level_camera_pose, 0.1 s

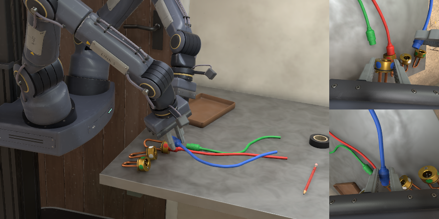R 56 632 1290, 27 89 36, -76 43 -50, 20. L 58 629 1405, -8 91 -42, -51 -40 -76, 37. Camera 1527, 2 39 92, 100 -4 0
R514658572527589536424543450020 L515657601492591458449460424037

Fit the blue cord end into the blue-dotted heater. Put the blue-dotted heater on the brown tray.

R515655572539581544431557456000 L513655597479583449450446432000
